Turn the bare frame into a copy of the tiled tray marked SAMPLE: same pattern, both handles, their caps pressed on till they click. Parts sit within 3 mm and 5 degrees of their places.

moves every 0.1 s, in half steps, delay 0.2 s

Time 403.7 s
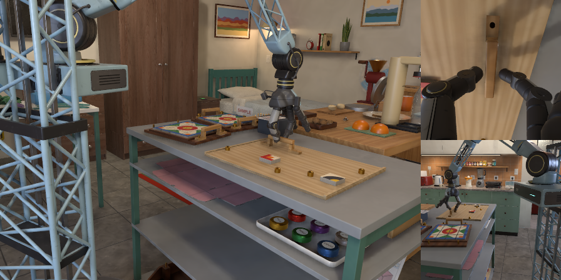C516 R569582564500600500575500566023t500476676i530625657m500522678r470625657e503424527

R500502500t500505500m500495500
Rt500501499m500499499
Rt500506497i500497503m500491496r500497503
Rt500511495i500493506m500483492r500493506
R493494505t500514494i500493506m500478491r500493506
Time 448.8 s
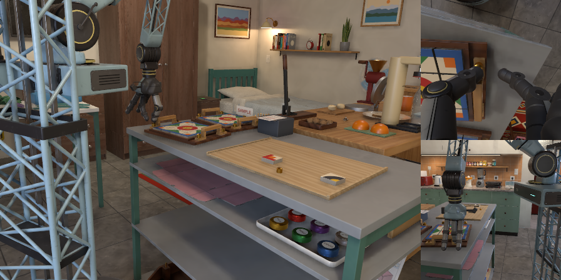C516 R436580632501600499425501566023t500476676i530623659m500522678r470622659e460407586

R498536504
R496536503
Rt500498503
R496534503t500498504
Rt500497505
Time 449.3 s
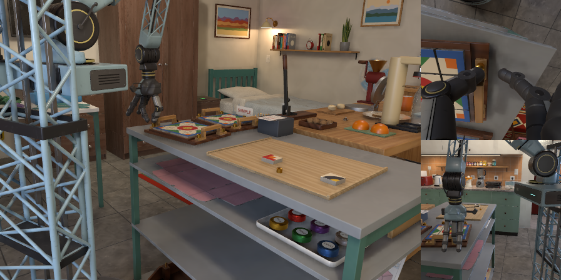C516 R436582631503600497425504566022t500477673i530623659m500522678r470622659e458408588

R498532504
R498516504t500496505
R501500498t500494505m500502500
R516486483t500494504
R532472465t500493503
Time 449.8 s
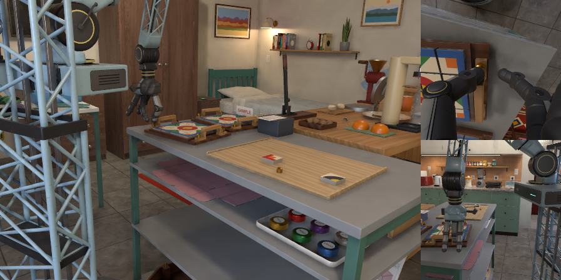C516 R436581632503600497425504566023t500477676i530623659m500522678r470622659e459407587

R550462445t500499499
R562468427t500501498
R570476420502502501500t500502497e532470415
R574484417
R576490414500502500500
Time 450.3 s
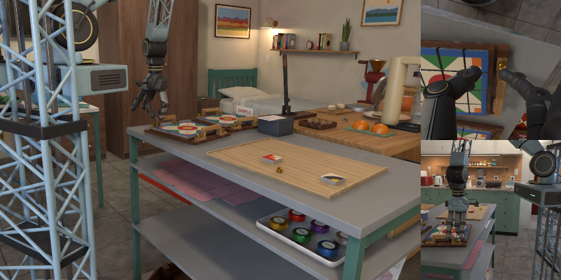C516 R448573619501600500425501566028t500473677i530623659m500524678r470622659e465399568

R575492416
R575496416497502501500
R578498415
R578502415498502499500e527498424
R575502416e526500423
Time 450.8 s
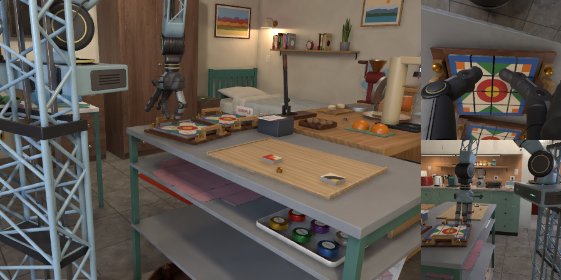C516 R468571595500600500426500567027t500473676i530623659m500524678r470622659e472395546

R575504416e523504424
R577506416500502500500e523506424
R577508416e523510424
R577508416499502497500e521512423
R575508416e519514422
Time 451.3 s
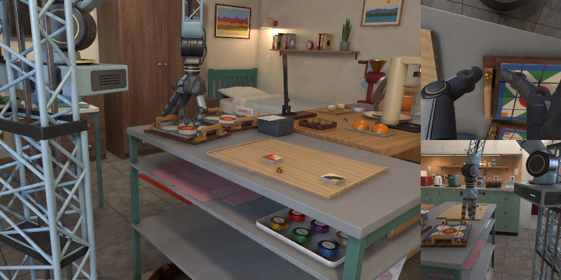C516 R489572572499600500427499568028t500473676i530623659m500524678r470622659e479397524

R575508416498502499500e515516422
R575508416e514520423
R575510416e512522423
R578510415499502497500e511524424
R575512416
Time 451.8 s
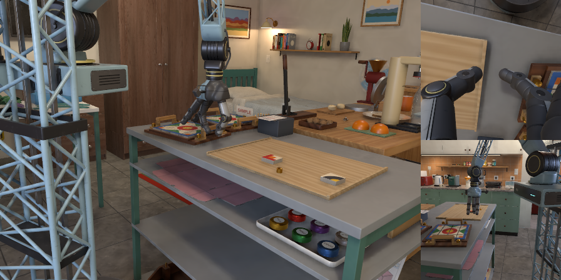C516 R509574549499600500427500569028t500473676i530623659m500524678r470622659e484402501

R575512416500502500500
R575512416500502500500
R578510415
R575510416499502497500
R574512417e505538437
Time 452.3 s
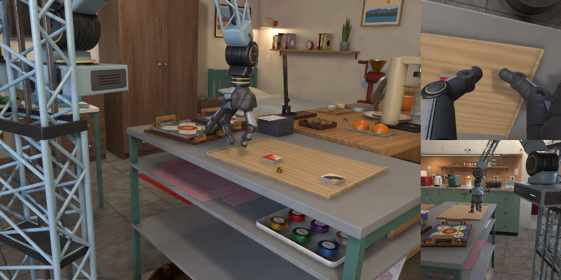C516 R530578526499600500428499570028t500473676i530623659m500524678r470622659e486411480

R574512417498502499500e505542439
R570512422498502499500e505542448
R562510431
R545508450
R529506468
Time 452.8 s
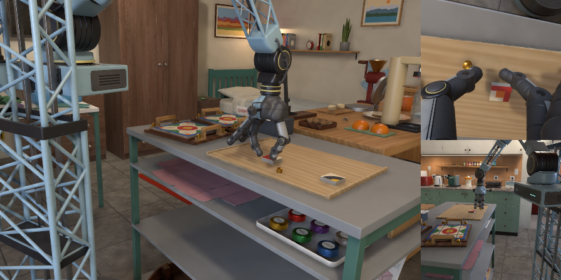C516 R549581504500600500429500571028t500473676i530623659m500524678r470622659e487422464

R514504487
R505502496
hold
hold
R501510510500502500500
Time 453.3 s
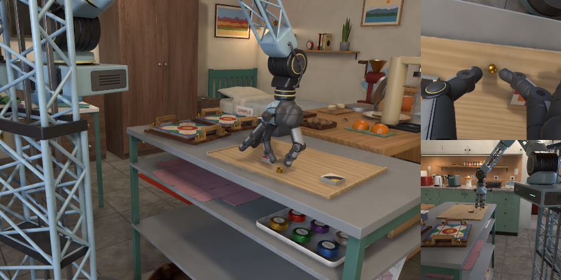C516 R555582498500600500429500571028t500473676i530623659m500524678r470622659e488425461

R503522515
R505530512
R502528505
R497520501
R500508500
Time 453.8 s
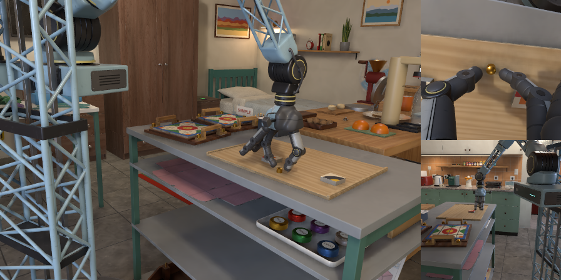C516 R556588500500600500430500571028t500473676i530623659m500524678r470622659e491428463

R500502500
hold
Rt500502500i500502498m500498500r500503498
Rt500505500m500495500
hold
Rt500505500m500495500
